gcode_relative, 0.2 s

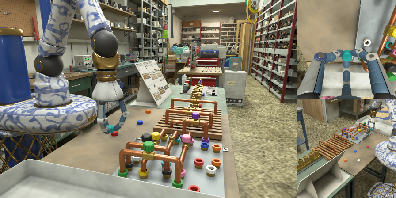R 434 -178 94, 0 0 -100, 88 -47 0, 21, tips 0 -17 146, 16 10 146, -16 9 146. Base. Camera 738 -719 338, -30 92 -24, 95 31 -1

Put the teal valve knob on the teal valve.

G91 G1 X43.7 Y20.1 Z5.5 A-0.4 B0.0 C-3.8 S5.8
